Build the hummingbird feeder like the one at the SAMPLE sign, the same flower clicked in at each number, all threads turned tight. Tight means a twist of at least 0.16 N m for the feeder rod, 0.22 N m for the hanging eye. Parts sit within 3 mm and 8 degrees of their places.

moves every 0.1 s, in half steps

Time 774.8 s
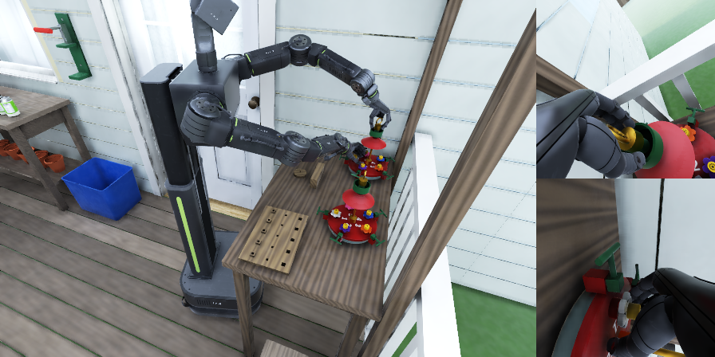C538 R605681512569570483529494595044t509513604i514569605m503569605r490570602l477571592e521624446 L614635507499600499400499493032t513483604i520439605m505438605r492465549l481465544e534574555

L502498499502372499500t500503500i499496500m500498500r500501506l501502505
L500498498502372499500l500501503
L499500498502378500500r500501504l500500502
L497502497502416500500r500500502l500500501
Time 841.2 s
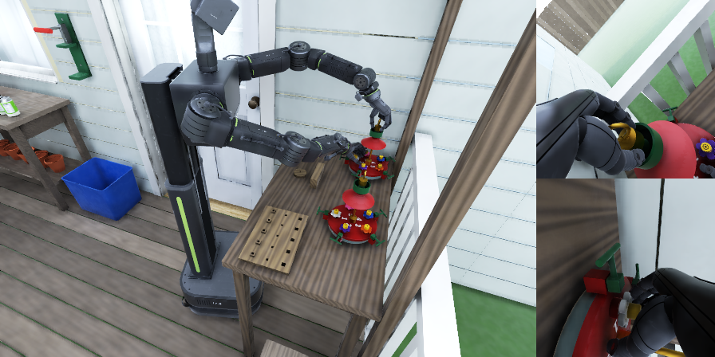C538 R605681512569570483530495595045t508512604i514570605m503569605r490570602l477571592e521624446 L614637508499600501409499541024t514479604i521443605m505442605r491464547l482465543e533579560

L501498496500372498500t499506500i499494500r500502505l500501504
L502498499500372498500r501501505e513484417
L502498500500372498500l500500502
L500500500502372499500r500500502l500500501
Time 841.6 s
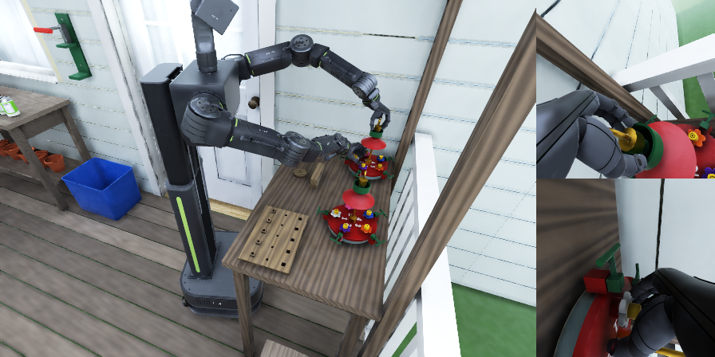C538 R605681512569570483530494595045t508512604i514571605m503569605r490570602l477571592e521624446 L615636508500600499407499464035t513485604i520437605m505437605r492466552l482466546e535574547

L499500498502378500500r500500502l500500501e512540365
L497500495502416500500l501501503
L495498495502458500500r500500502
hold
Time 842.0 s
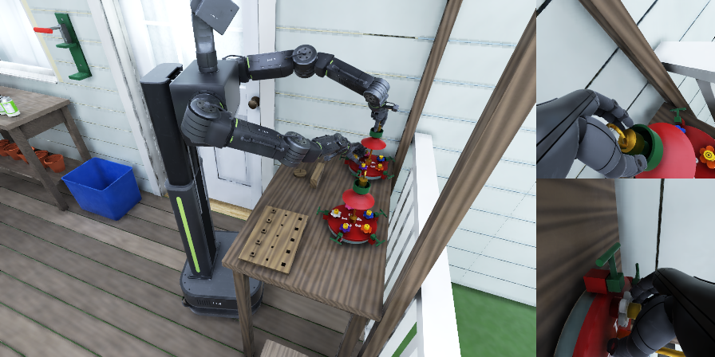C538 R605681512569570483529494595045t508513604i514571605m503569605r490570602l477571592e521624446 L615636507500600499440500420036t513485604i520437605m505437605r492466554l482467549e537578530

hold
hold
L500502500500498500500t500497500i500503500m500503500
L500502500500496500500t500492500i500509500m500508500
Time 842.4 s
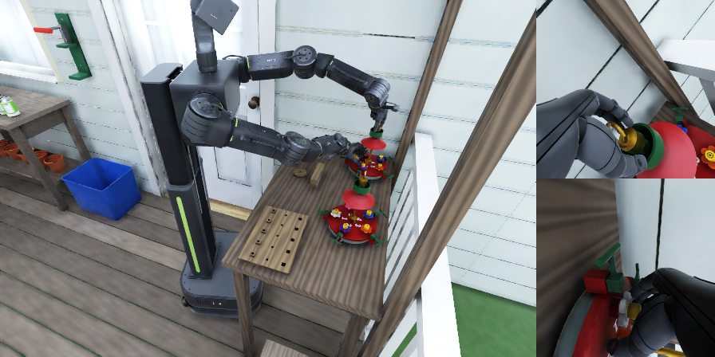C538 R605681512569570483530494595045t508512604i514571605m503569605r490570602l477571592e521624446 L614636508500600500441500419035t513484604i520437605m505437605r492466555l482468550e537579529

L500502500500494500500t500498500i500501500m500501500
L500500500500494500500t500493499i500503499m500503499r500500499
L500500500500494500500t500497500i500505500m500504500r500500501
L500500500500494500500t500496500i500505500m500504500
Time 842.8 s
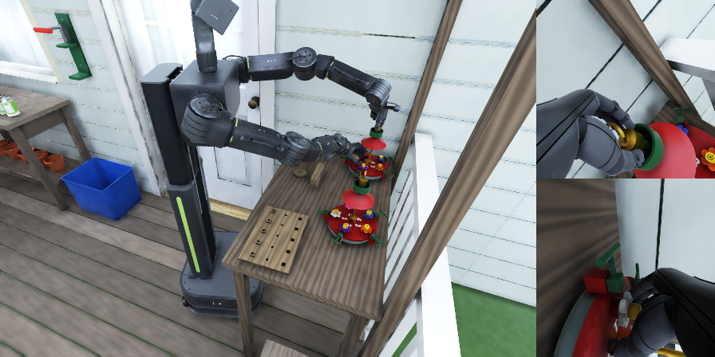C538 R605681512569570483529494595045t508512604i514571605m503569605r490570602l477571592e521624446 L615636507500600500444500417023t513478604i520443605m505443605r492466555l482468550e537580527

Lt500502500i500504500m500504500r500500501
Lt500496499i500501499m500501499r500500499e499500487
L498502501500512500500t501490498i500503499m500502499r500500498l500499499
L500502502500534500500t501486496i499504498m500504498r500500497l500500498
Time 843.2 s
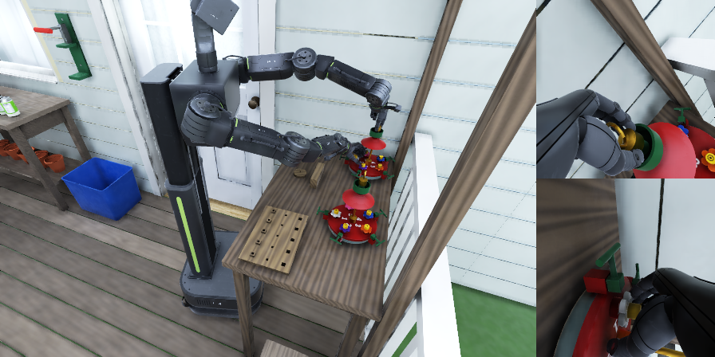C538 R605681512569570483529494595045t508512604i514571605m503569605r490570602l477571592e521624446 L615636507500600500444500417020t513477604i520445605m505444605r492466555l482467549e536579527

L499504504500570502500i499505499l501500498
L500502502500602502500t500486496i499507498m500506498r500500498l501500498
L500502502500624500500r500500498l501500498
L500500502498632500500r500500498l500500498
